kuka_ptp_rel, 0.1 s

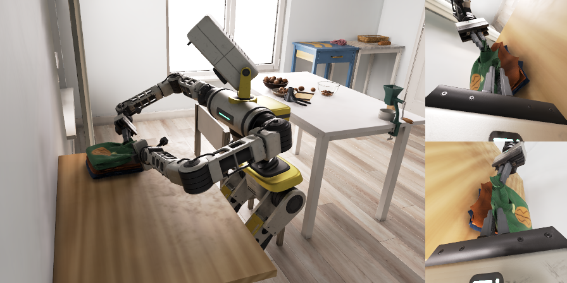R joints 26 89 -50 86 -15 75 -169, 372 -368 72, 20 91 -36, 58 18 80, 8. L joints 78 8 -100 94 -111 11 -68, 374 -232 72, 4 -93 -37, -26 35 -90, 8. Torso joints 251. Base. Camera 728 1042 710, -44 -80 -41, -88 47 3

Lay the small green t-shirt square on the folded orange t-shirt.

R: PTP_REL {A1 -0.07, A2 -0.26, A3 -0.05, A4 -0.37, A5 -0.29, A6 0.38, A7 -0.55}
R: GRIP(7.5)
L: PTP_REL {A1 -0.25, A2 -0.05, A3 -0.37, A4 -0.20, A5 -0.45, A6 -0.60, A7 -0.55}
L: GRIP(7.1)
